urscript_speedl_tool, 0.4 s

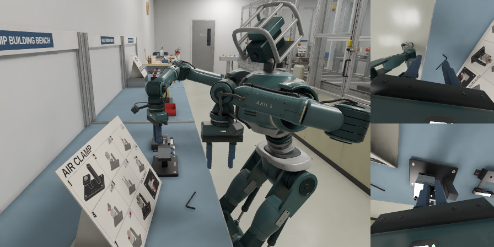R -111 388 1022, 2 100 0, -45 1 89, 13. L 101 337 694, -1 100 0, -100 -1 -5, 50. Base. Camera 517, 0 30 95, 100 0 0

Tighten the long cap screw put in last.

speedl(in_tool([-0.001, 0.005, 0.000, 0.00, 0.01, 0.56]), a=5) # right
rq_move(255) # right
speedl(in_tool([0.000, 0.000, 0.000, 0.00, 0.00, 0.00]), a=5) # left
rq_move(139) # left
set_base([0.000, 0.000, 0.000])
